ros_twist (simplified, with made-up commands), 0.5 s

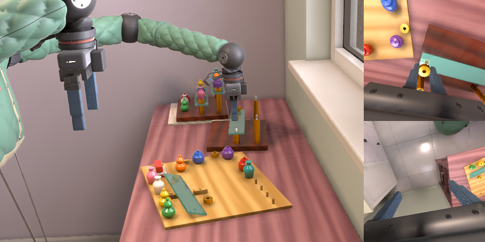R 524 -525 1180, 0 0 -100, 0 100 0, 110. L 824 308 886, 0 0 -100, 2 100 0, 24. Base. Camera 755 -1461 1463, -6 95 -31, 100 4 -7

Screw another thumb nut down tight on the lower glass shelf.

right_twist: {linear: {x: 0.001, y: 0.000, z: 0.000}, angular: {x: 0.00, y: 0.00, z: 0.00}}
right_gripper: {position: 0.110}
left_twist: {linear: {x: 0.008, y: 0.014, z: -0.035}, angular: {x: 0.00, y: 0.01, z: 0.13}}
left_gripper: {position: 0.018}
cmd_vel: {linear: {x: 0.000, y: 0.000}, angular: {z: 0.000}}
